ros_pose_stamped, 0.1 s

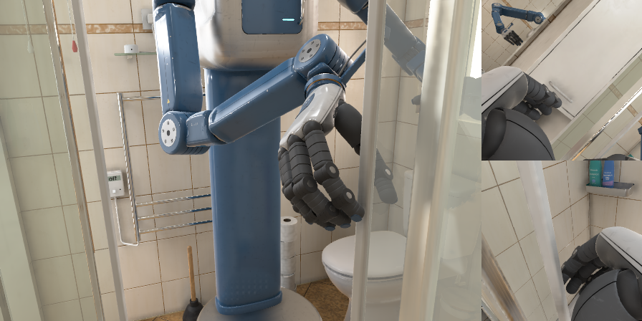R 773 -100 1132, 61 25 -75, 37 -93 0, 65, tips 21 24 176, 30 110 178, 6 110 178, -18 111 173, -39 113 155. L 550 269 1229, 24 -97 -5, -95 -23 -20, 136, tips 21 15 175, 30 -148 177, 6 -149 178, -18 -150 173, -40 -147 146. Camera 1148 -380 1314, -93 27 -27, 29 96 -4
right_pose: {position: {x: 0.7727, y: -0.1004, z: 1.1318}, orientation: {x: -0.919, y: -0.178, z: -0.347, w: 0.067}}
right_gripper: {position: 0.0647}
right_thumb: {thumb_x: 0.0215, thumb_y: 0.0235, thumb_z: 0.1765}
right_index: {index_x: 0.0297, index_y: 0.1096, index_z: 0.1781}
right_middle: {middle_x: 0.0058, middle_y: 0.1095, middle_z: 0.1778}
right_ring: {ring_x: -0.0176, ring_y: 0.1106, ring_z: 0.1727}
right_little: {little_x: -0.0390, little_y: 0.1133, little_z: 0.1550}
left_pose: {position: {x: 0.5500, y: 0.2689, z: 1.2286}, orientation: {x: 0.523, y: -0.502, z: 0.584, w: 0.365}}
left_gripper: {position: 0.1363}
left_thumb: {thumb_x: 0.0213, thumb_y: 0.0154, thumb_z: 0.1753}
left_index: {index_x: 0.0299, index_y: -0.1484, index_z: 0.1770}
left_middle: {middle_x: 0.0056, middle_y: -0.1490, middle_z: 0.1779}
left_ring: {ring_x: -0.0178, ring_y: -0.1499, ring_z: 0.1726}
left_little: {little_x: -0.0399, little_y: -0.1470, little_z: 0.1459}

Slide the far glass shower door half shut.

right_pose: {position: {x: 0.7854, y: -0.0973, z: 1.1333}, orientation: {x: -0.917, y: -0.177, z: -0.350, w: 0.068}}
right_gripper: {position: 0.0646}
right_thumb: {thumb_x: 0.0216, thumb_y: 0.0233, thumb_z: 0.1765}
right_index: {index_x: 0.0297, index_y: 0.1097, index_z: 0.1781}
right_middle: {middle_x: 0.0058, middle_y: 0.1091, middle_z: 0.1779}
right_ring: {ring_x: -0.0177, ring_y: 0.1104, ring_z: 0.1727}
right_little: {little_x: -0.0390, little_y: 0.1136, little_z: 0.1551}
left_pose: {position: {x: 0.5498, y: 0.2691, z: 1.2287}, orientation: {x: 0.523, y: -0.502, z: 0.584, w: 0.365}}
